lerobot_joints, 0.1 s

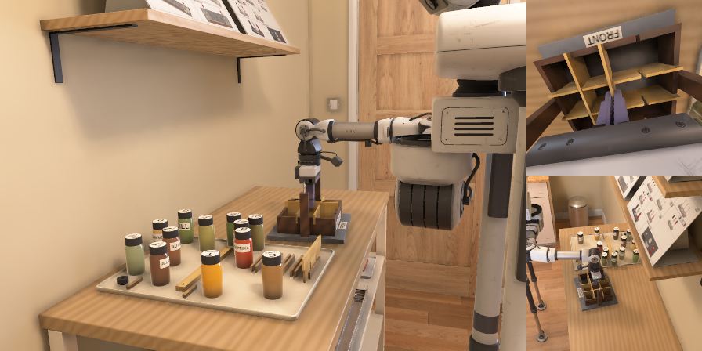R joints 99 101 -90 89 -79 91 -15, 568 -449 79, -1 0 -100, -9 100 0, 3. Torso joints 624. Base. Camera 248 817 422, 34 -92 -19, -94 -34 -4
{"j1.pos": 98.8, "j2.pos": 101.4, "j3.pos": -90.1, "j4.pos": 89.1, "j5.pos": -78.7, "j6.pos": 90.5, "j7.pos": -14.6, "grip.pos": 3, "t1.pos": 623.7, "forward.pos": 0.0, "left.pos": 0.0, "turn_left.pos": 0.0}

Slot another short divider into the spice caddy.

{"j1.pos": 98.8, "j2.pos": 101.0, "j3.pos": -90.6, "j4.pos": 89.4, "j5.pos": -79.1, "j6.pos": 90.0, "j7.pos": -14.5, "grip.pos": 0, "t1.pos": 623.8, "forward.pos": -0.1, "left.pos": 0.2, "turn_left.pos": 0.0}
